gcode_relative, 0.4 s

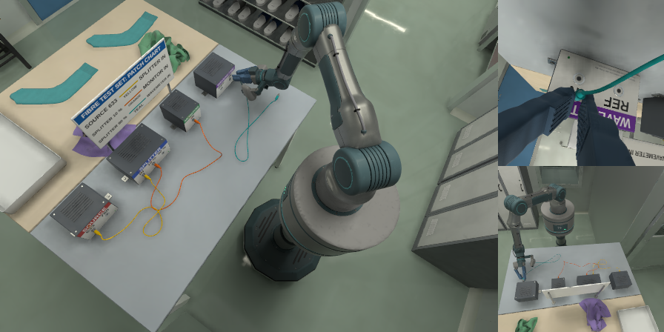R 618 -363 82, 86 4 -51, -4 100 2, 9. Base. Camera 202 390 1082, 13 -37 -92, -86 -50 8

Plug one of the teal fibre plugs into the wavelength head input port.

G91 G1 X-0.1 Y-0.2 Z-1.7 A0.0 B0.0 C0.0 S0.0
